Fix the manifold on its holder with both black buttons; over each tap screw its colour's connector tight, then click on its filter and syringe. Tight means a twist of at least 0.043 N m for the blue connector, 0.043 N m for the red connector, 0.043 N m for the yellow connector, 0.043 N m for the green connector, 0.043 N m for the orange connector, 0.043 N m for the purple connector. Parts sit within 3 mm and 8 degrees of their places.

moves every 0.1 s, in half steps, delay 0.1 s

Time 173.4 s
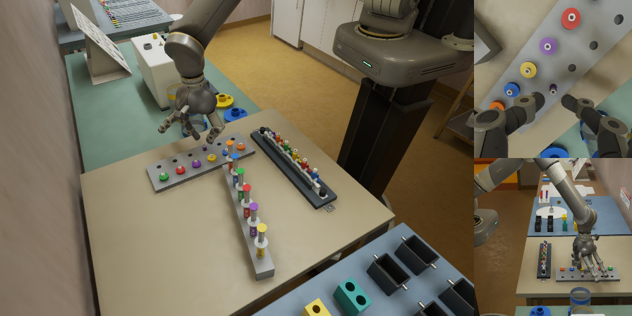C545 R470633407501600500408501539023t500476675i530625657m500522678r470625657e541496405

hold
hold
R498510499
R498522496499502502500
R499526497
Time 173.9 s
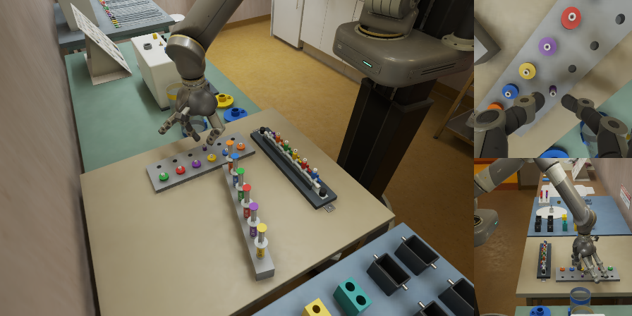C545 R470636407500600500408500540023t500476675i530625657m500522678r470625657e540498405

R500524500
R499520502
R500514500
R500506500
hold
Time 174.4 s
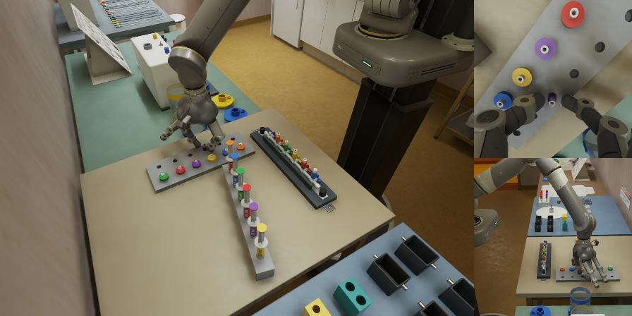C545 R470641407500600499408500540023t500476675i530625657m500522678r470625657e538500404

hold
Rt500503500m500497500
Rt500504500m500496500
hold
Rt500504500m500496500
Rt500504500m500496500
Rt500504500m500496500
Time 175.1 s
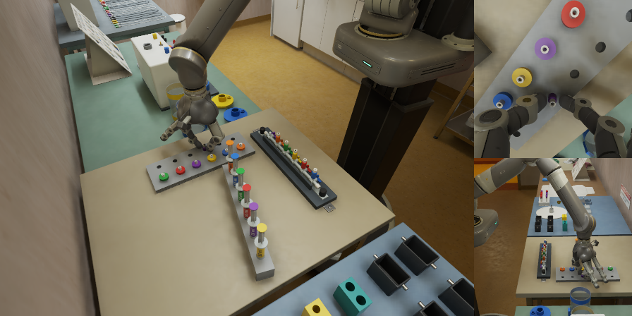C545 R470641407500600499408500540015t500480675i530625657m500518678r470625657e538500404

Rt500504500m500496500
Rt500504500m500496500
Rt500501500i500499501m500497499r500499501
Rt500503498i500495504m500493496r500496504
R500498500t500506497i500493506m500489495r500493506
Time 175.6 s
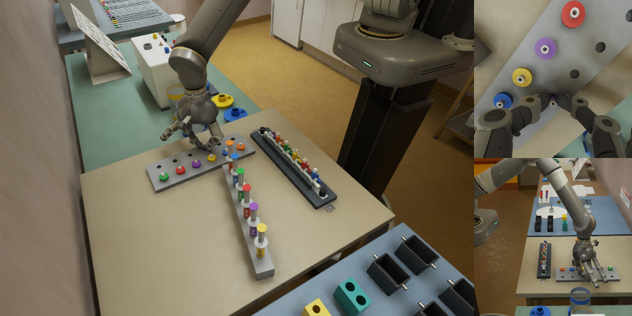C545 R470641407500600499408500540009t500483676i530623658m500515678r470624658e538500404

R500484500i500493506r500491507
R502466501500498500500t500507498i500492506r500490508
R509446501500494500500i500492506r500493505
R521432504500484500500i500492506
R548430507500462500500t500507497i500492505r500498501
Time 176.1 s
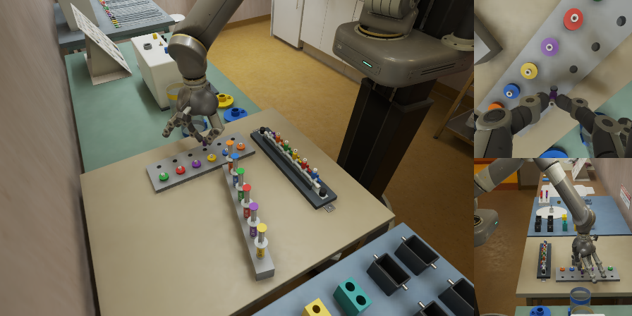C545 R472632407500600499407500536007t500483676i530613667m500514677r470610669e541495406

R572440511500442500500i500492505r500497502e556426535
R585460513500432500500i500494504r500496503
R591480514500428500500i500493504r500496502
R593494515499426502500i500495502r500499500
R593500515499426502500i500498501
